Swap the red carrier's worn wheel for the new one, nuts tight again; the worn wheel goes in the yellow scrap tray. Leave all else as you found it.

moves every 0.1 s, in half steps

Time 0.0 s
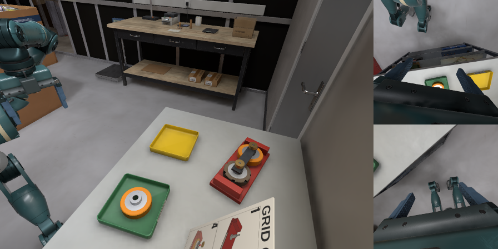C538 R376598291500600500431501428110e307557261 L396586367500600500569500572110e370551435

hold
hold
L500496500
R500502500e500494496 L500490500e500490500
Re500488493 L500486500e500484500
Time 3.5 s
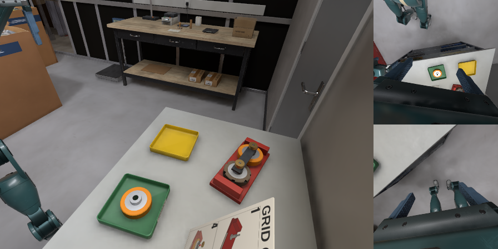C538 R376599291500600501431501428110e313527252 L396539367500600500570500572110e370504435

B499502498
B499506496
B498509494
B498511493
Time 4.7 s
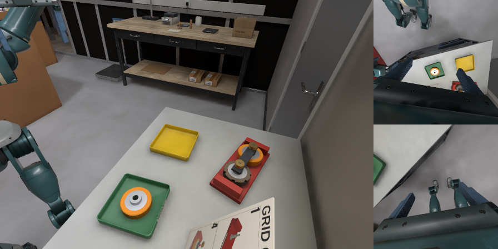C538 R382599302500600501424501435110e315527268 L409539375500600500576500565110e389504445

B493532478
B493534478
B492535477
B492536476
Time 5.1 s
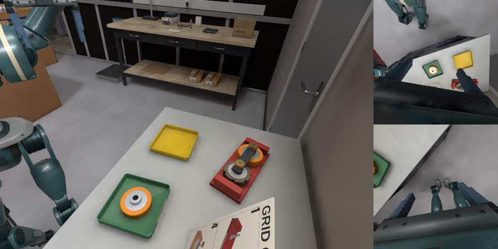C538 R386598308500600501420501440110e317527279 L419539380500600500581500559110e402504451

B492538475
B492539474
B492540474
B492540474
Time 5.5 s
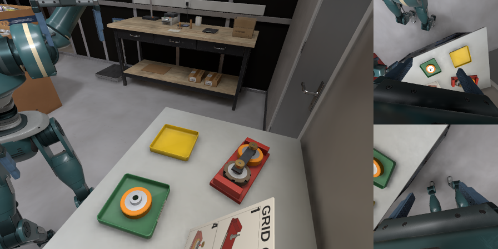C538 R391598316501600501416501446110e320527292 L429539385500600500585500553110e419504456

B492541474
B492541473
B492540473
B492540474
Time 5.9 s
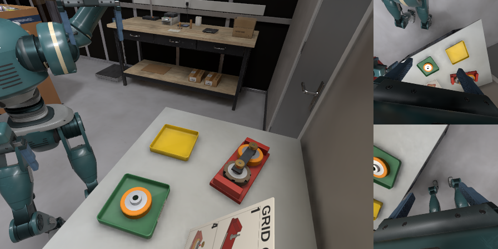C538 R398598323501600501412501453110e325527305 L441539389500600500589500546110e436504461

B492540474
B492539474
B492538475
B492537476
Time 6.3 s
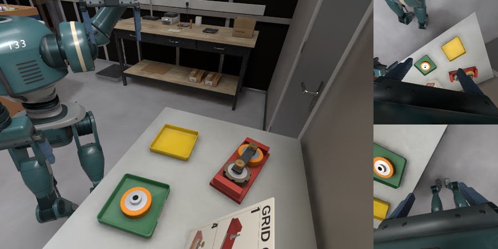C538 R404598329501600500408501460110e330527317 L453539392500600500592500539110e454504464

B492536477
B493534477
B493532478
B493531480
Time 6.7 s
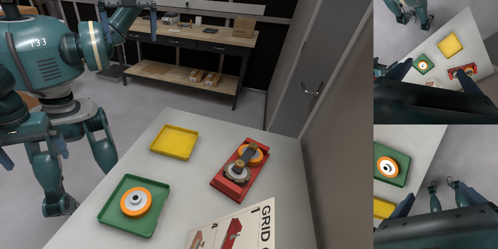C538 R410598335501600500406501466110e336527327 L463539393500600500594500533110e469504466

B494529481
B495527482
B495524484
B495522486
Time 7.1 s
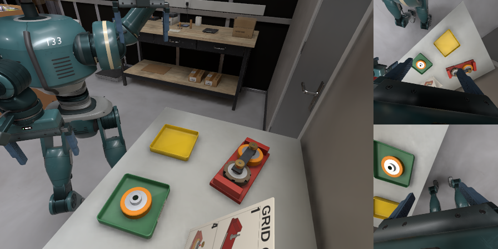C538 R416599338501600500404501471110e341527335 L471539394500600500596500528110e481504466

B495520487
B496517489
B497514491
B498512492
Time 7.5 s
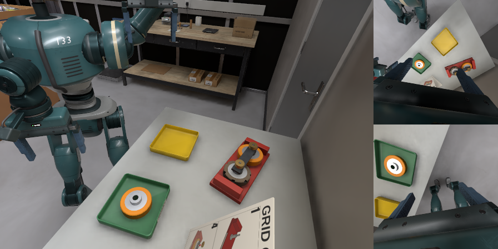C538 R419598341501600500403501474110e344527340 L475539395500600500597500525110e489504467

B498509494
B498506496
hold
hold
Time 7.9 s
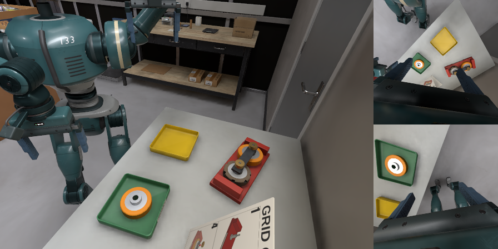C538 R420598341501600500403501475110e345527342 L477539395500600500597500524110e492504467

hold
hold
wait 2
L503500501
L507500500498498501500
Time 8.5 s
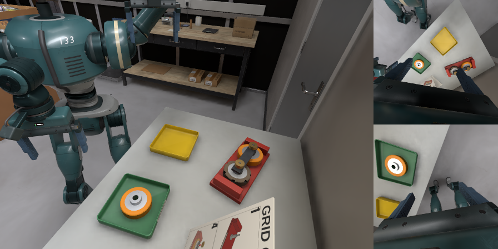C538 R420598341501600500403501475110e345527342 L477539395500600500597500524110e492504467

L514500503497494502500
L521500503495490503500e504512514
L529502505493488504500e506516520
L535504506492486505500e509522522
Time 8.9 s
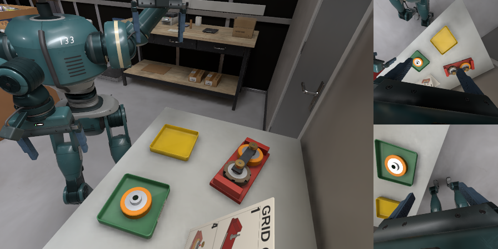C538 R420598341501600500403501475110e345527342 L482539396498600496595503530110e493507469

L543506508491484508500e513528525
L549510510489482509500e515534524
L554514511489480509500e516540525
L557520511490478511500e518544524
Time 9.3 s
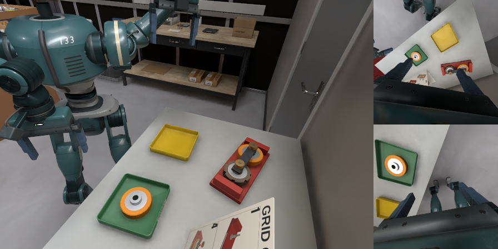C538 R420599341501600500403501475110e345527342 L490541397493599489591511540110e496514475

L559526510490478514500e519548523
L559532510491478515500e523554521
L559540508492478514500e522556517
L557548504492480514500e524558511
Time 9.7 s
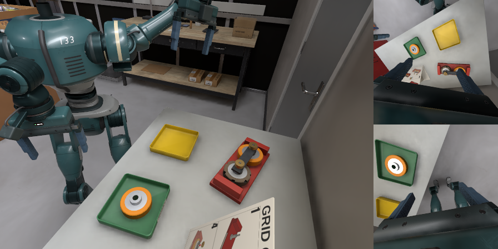C538 R420598341501600500403501475110e345527342 L505548400484596479580526555110e501526479

L554554499493480516500e525562506
L551560494496482517500e527564497
L545566488500484514500e528562487
L538568481501488513500e525558484
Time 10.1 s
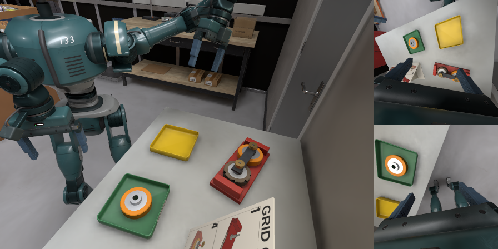C538 R420598341501600500403501475110e345527342 L516561399475593473568537564110e507539479

L532570475503490512500e526556477
L526572470505492511500e526552467
L521570463505494508500e524546463
L515566460508496505500e524542459
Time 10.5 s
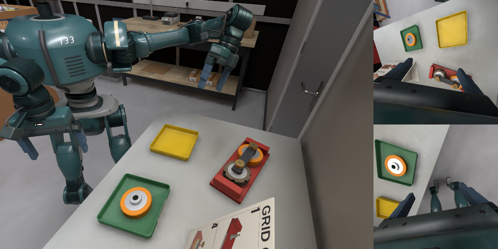C538 R420599341501600500403501475110e345527342 L522576392468591473560541569110e512550473

L510562456508496502500e523534457
L507556455511498498500e521522454
L507550455511500495500e518514453
L507544458512500493500e515510453
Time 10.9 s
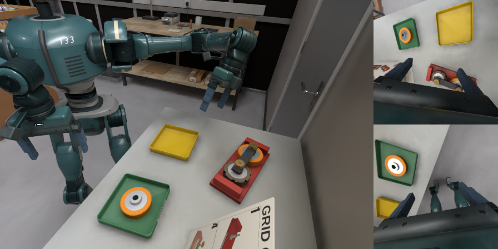C538 R420598341501600500403501475110e345527342 L523587384469592479559537572110e516556462

L508538460512500490500
L510530463511500488500
L511524469511500488500e508496457
Re503496501 L513518473510500486500e505482464
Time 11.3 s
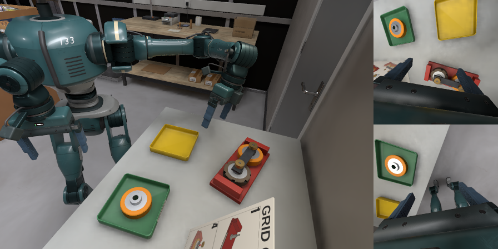C538 R420598341501600500403501475110e345527342 L525595375476596488562525575110e518557452

L516512476510500482500e504480465
L523504476511500479500e502476466
L522500479510500482500e500476469
L520502487508498486500e499482479
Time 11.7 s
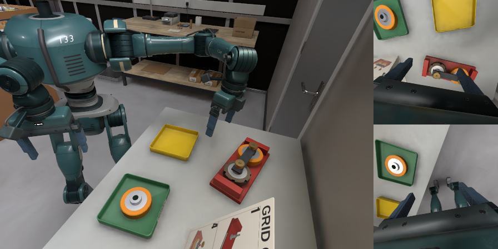C538 R420598341501600500403501475110e345526342 L529597370488599495564511576110e519552445

L520498490505498485500e498480482
L517496494504498488500
L514494496505498490500
L512496497505500492500
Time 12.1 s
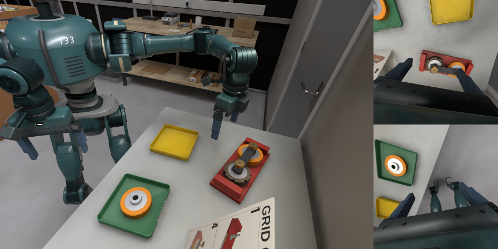C538 R420598341501600500403501475110e345527342 L533596369496600498563504577110e519549442

L508498497503500493500
L504500500
hold
hold
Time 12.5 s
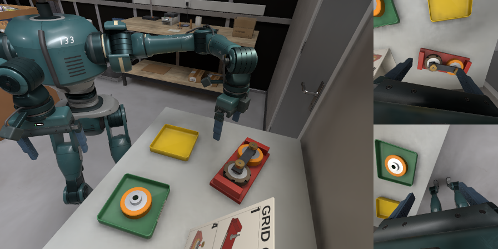C538 R420598341501600500403501475110e345527342 L534596368500600500563500577110e519548441

R496500498500500500460 L502500499500498500460
R481500488500500500460 L511508491500494500460
R461500475500500500460 L522520482500488500460
R438500461500500500460 L536534470500480500460e496484464
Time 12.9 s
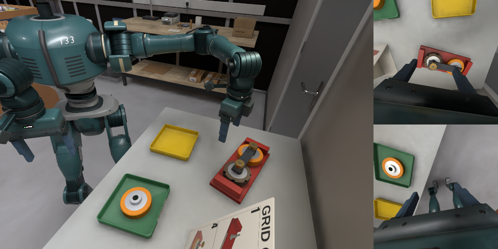C538 R414598338501600500403501475084e341527341 L537599365500600500558500581084e519548439

R420500451501500502462 L546544464499474498460
R412500447 L548546460499474498464
R413502448 L542550466499476498500
R428502458498500501500 L530546476497484499500
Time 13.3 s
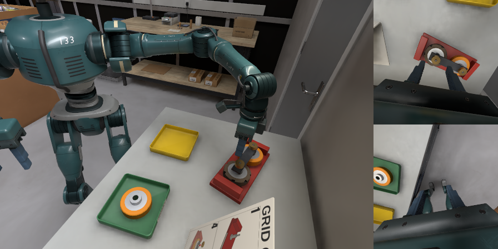C538 R398598328501600500403501475053e324529340 L546608358500600501544500590053e517546427

R449500471e457498506 L514538489497492499500
R473498487 L505522497
L502510499
R499500498 L499502498500500500500
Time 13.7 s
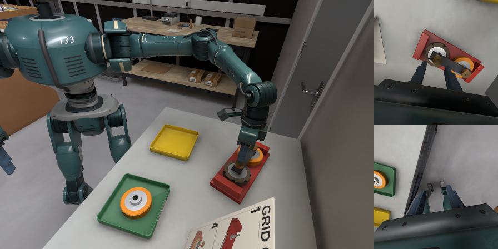C538 R391598324500600500403500475051e318529341 L548614357500600499541500591044e517548425

hold
L500500500
hold
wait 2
L501516502500522500500
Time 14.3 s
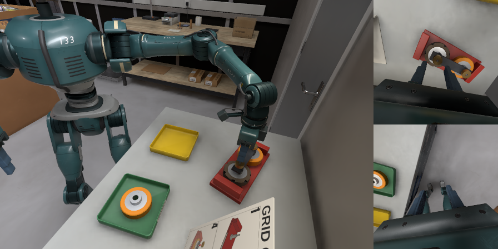C538 R391598324500600500403500475051e319529341 L548614357500600500542500591044e517548425

L505534504500546500500
L506548506500562500500
L506554506500566500500
L505550504500548500500
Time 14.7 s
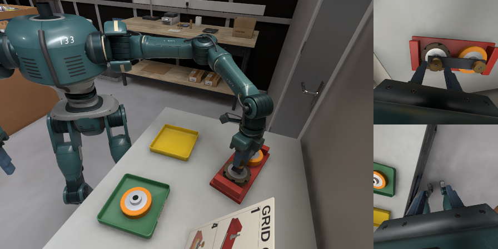C538 R391598324500600500403500475051e319529341 L549623358500600500574500568044e517551424

L503538501500524500500
L500522500
hold
hold
hold
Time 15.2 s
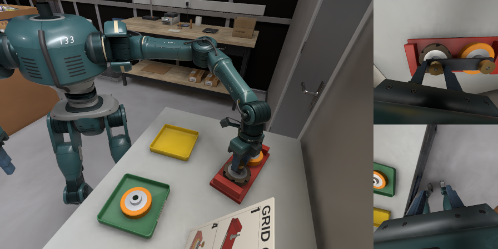C538 R391598324500600500403500475051e319529341 L549628358500600499580500560044e517553424

L500500500500500500460
L500500500500500500460
L500500500500500500463
hold
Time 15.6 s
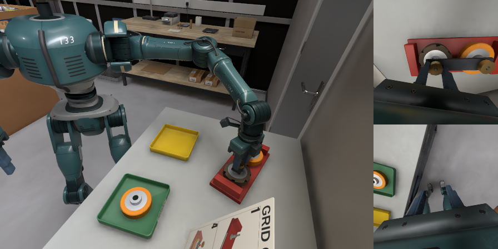C538 R391598324500600500403500475051e319529341 L549628358500600499580500560031e517553424

L500500500500492500500
L500500500500456500500
L500500500500414500500
L500500500500394500500
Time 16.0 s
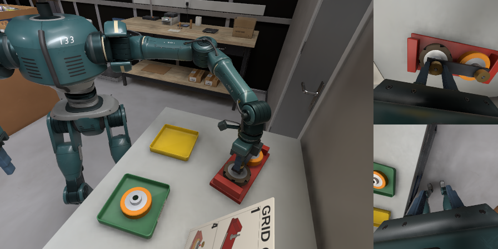C538 R391598324500600500403500475051e319529341 L549628358500600500557500582030e517553423

L500500500500392500500
L500500500499392498500
L500498500499390498500
L500498500499390498500
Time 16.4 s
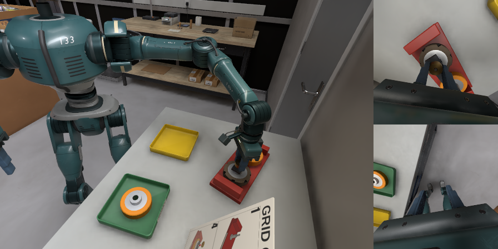C538 R391598324500600500403500475051e319529341 L549628358500600500491500600030e517553423

L502498499499392498500
L502498499499392498500
L502498499499392498500e500494496
L502498499501390497500
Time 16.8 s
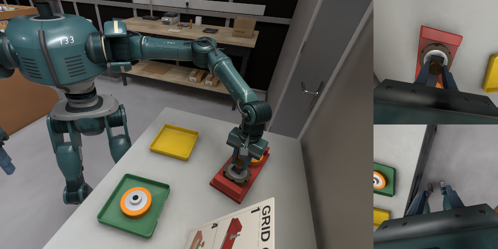C538 R391598324500600500403500475051e319529341 L549628358499600500416499555030e517553423

R500500500 L502498499501390497500
L502498499501392497500
L502498499499392498500
L502498499500390496500
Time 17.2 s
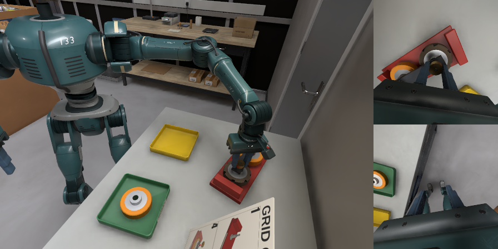C538 R391598324500600500403500475051e319529341 L549628358499600500403499477030e517553423

L502498499500390496500
L502498499500390496500
L502498499501392497500
L502498499501392497500
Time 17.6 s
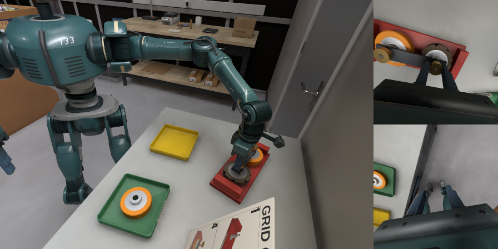C538 R391598324500600500403500475051e319529341 L549628358499600500449499414030e517553423

L502498499501390497500
L502498499501390497500
L502498499501392497500
L502498499501392497500
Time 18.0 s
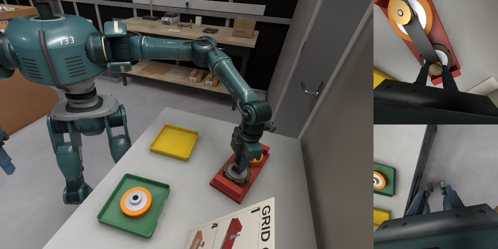C538 R391598324500600500403500475051e319529341 L549628358499600500527500404030e517553423

L502498499501390497500
L502498499501390497500
L502498499501398497500
L502498499501436497500
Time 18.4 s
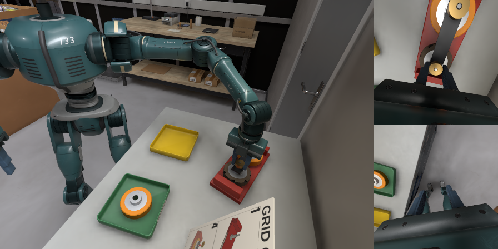C538 R391598324500600500403500475051e319529341 L549628358499600500587500451030e517553423

hold
hold
L502498499500500500500
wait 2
L502498499500500500510
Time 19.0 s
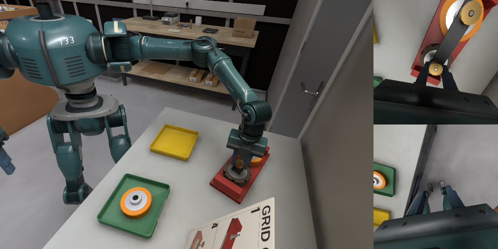C538 R391598324500600500403500475051e319529341 L549628358500600500592501461030e517553423

L502498499500500500508
hold
hold
L499502503500508500500
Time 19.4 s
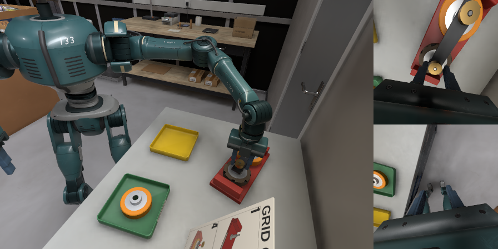C538 R391598324500600500403500475051e319529341 L549628358500600500592500461038e517553423

L499502503500546500500
L500500500500586500500
L500500500500604500500
L500500500501608502500
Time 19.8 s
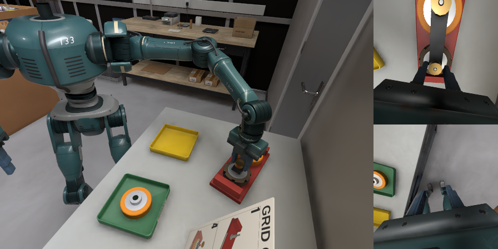C538 R391598324500600500403500475051e319529341 L549628358500600500560500420038e517553424

L500502500501610502500e499500498
L499500498500610500500
L500500500500608500500
L501500502501608502500
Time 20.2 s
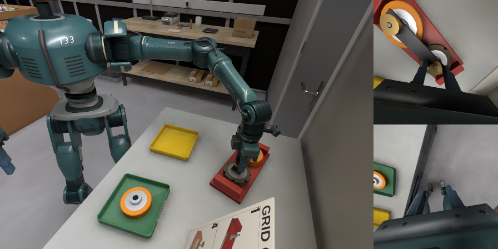C538 R391598324500600500403500475051e319529341 L549628358500600500494500400038e517554423

L500500500501608502500
L500500500500608500500
L500500500500610500500e499498503
L500500500500610500500
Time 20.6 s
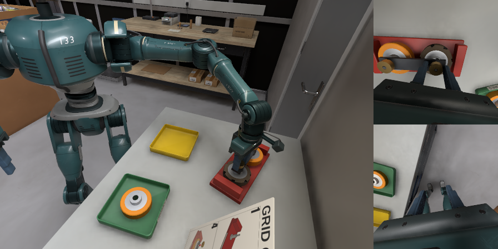C538 R391598324500600500403500475051e319529341 L549628358500600500418500443038e517554424

L499500498501608502500
L500500500501608502500
L500500500501610502500
L501500502500608500500e502500499
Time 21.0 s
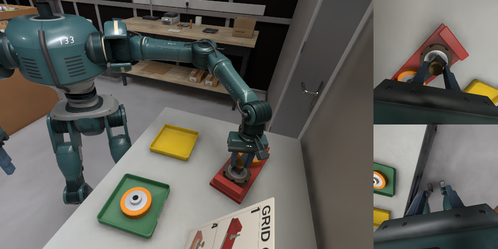C538 R391598324500600500403500475051e319529341 L549628358500600500402500520038e517555424

L500500500500608500500
L500500500501610502500
L500500500501610502500
L500500500501608502500
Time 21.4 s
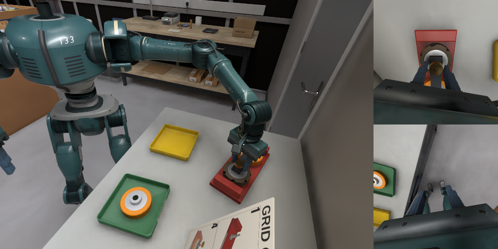C538 R391598324500600500403500475051e319529341 L549628358500600500447500585038e518556424

L500500500501608502500e499500498
L500500500501608502500
L499500498500608500500
L498502501501608502500
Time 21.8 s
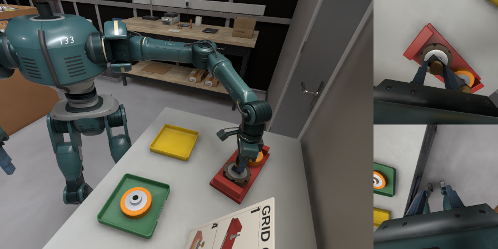C538 R391598324500600500403500475051e319529341 L549628358500600500514500599038e518556424

L500500500501610502500
Re500500500 L500500500501602502500e500496500
L501500502500564500500
L500500500500524500500
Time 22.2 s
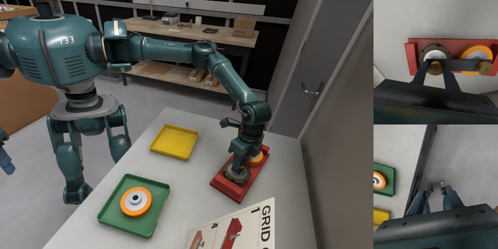C538 R391598324500600500403500475051e319529341 L549628358500600500579500561038e518556424

L500500500
hold
L500500500500498500462
hold
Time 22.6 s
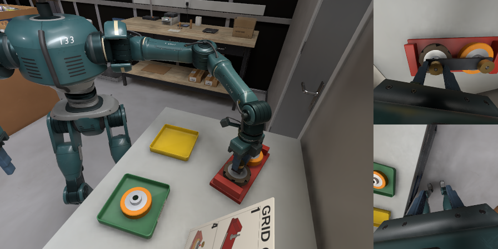C538 R391598324500600500403500475051e319529341 L549628358500600500580500560034e518556424

hold
hold
L500500500500494500500
L500500500500456500500
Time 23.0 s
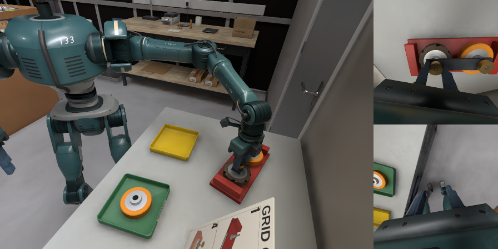C538 R391598324500600500403500475051e319529341 L549628358500600500579500561030e518556424

L500500500500414500500
L500500500499396498500
L500500500499392498500
L500500500499390498500e499494498
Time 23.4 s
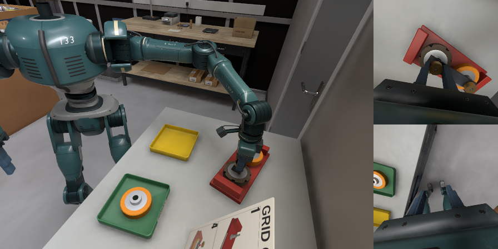C538 R391598324500600500403500475051e319529341 L549628358500600500521500598030e518556424

L500500500499390498500
L500500500499392498500
L500500500499392498500
L499500498499390498500
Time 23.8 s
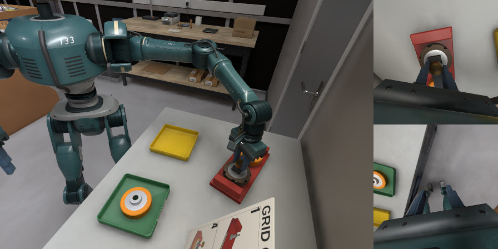C538 R391598324500600500403500475051e319529341 L549628358499600500444499583030e518555424

L501500497501390497500
L501500497501392497500e497494499
L502500499499392498500
L501500497499392498500
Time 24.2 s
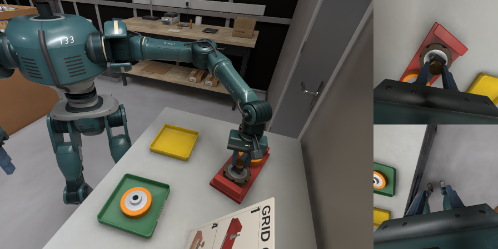C538 R391598324500600500403500475051e319529341 L549628358499600500401499517030e517555424

L502500499500392496500
L502498499500390496500e500492500
L502498499501390497500
L502498499501392497500
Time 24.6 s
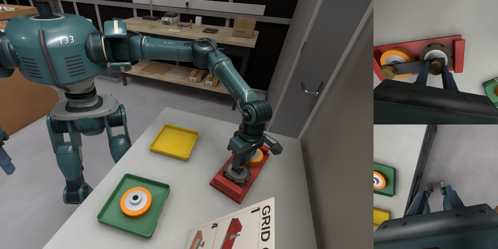C538 R391598324500600500403500475051e319528341 L549628358499600500420499441030e517554424

L502498499501392497500
L502498499501390497500
L502498499501390497500
L502498499502392496500e498494497
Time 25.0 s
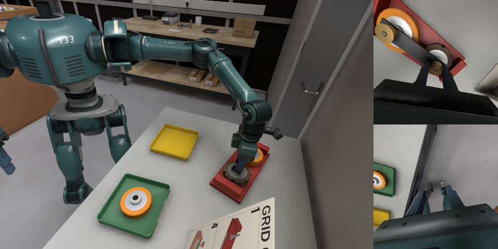C538 R391598324500600500403500475051e319528341 L549628358499600499487499401030e518554424

L502498499502392496500
L502498499501390497500
L502498499501390497500e498490497
L502498499501392497500
